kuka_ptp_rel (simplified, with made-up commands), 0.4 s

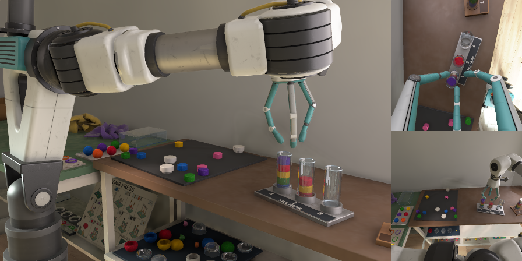R joints 111 70 -93 103 -88 95 51, 518 -347 157, 10 -4 -99, -94 31 -11, 41, tips 0 -27 200, 23 14 200, -23 14 200. Torso joints 270. Base. Camera -294 -916 388, 64 73 -21, 75 -66 0

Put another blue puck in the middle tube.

PTP_REL {A1 -2.10, A2 -10.81, A3 -1.04, A4 4.57, A5 1.71, A6 -3.26, A7 15.44}
SET_torso({t1 -1.4})
